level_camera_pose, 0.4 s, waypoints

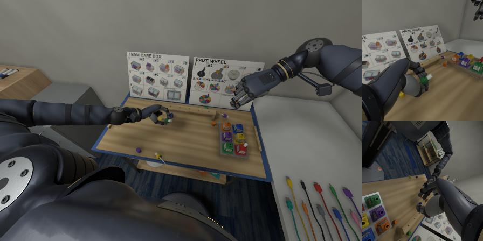R 223 326 329, -24 95 20, -90 -14 -41, 21, tips 15 29 124, 24 65 125, 6 65 125, -10 40 67, -21 39 60. L -72 479 369, 61 79 -7, -45 28 -85, 19, tips 16 -31 123, 24 -65 125, 7 -65 125, -10 -42 56, -22 -42 51. Base. Head 23 53. Camera 624, 0 79 61, 100 0 0
R556581332476595520410486459021t500500500i500500500m500500500r500500500l500500500 L482620342561579493455528415019t500500500i500500500m500500500r500500500l500500500 B500500500 E500500

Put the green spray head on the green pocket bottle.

R552580336474595520415487449021m500499500 L489617342568573494460530413004t500489497i499506498m500507498r500501500
